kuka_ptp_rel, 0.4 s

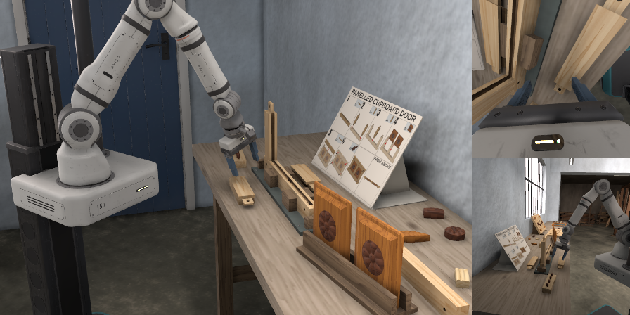R joints -55 29 124 42 14 27, 317 423 76, 4 32 -95, -20 -92 -32, 82. Torso joints 499. Base. Camera 1435 -1015 739, -59 74 -33, 79 62 -2

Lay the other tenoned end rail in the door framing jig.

PTP_REL {A1 4.85, A2 2.00, A3 -2.51, A4 2.16, A5 11.26, A6 6.77}
